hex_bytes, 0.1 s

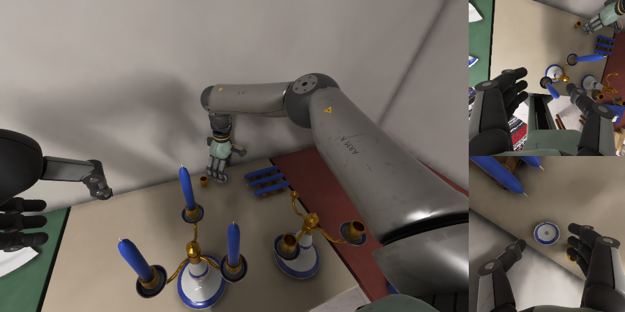R -44 557 561, -1 100 -1, -43 -2 -90, 69, tips 0 -44 145, 23 43 147, 0 43 147, -23 42 147. L -213 219 153, 1 94 34, 89 -17 42, 64, tips 0 42 145, 23 -40 147, 0 -40 147, -23 -40 147. Base. Camera 621, 0 66 75, 100 0 0

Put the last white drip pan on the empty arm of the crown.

80680A87480080080072A8008008008008008008008008008008008008008008008008008007D2800800800800800800800800800800800800800800800
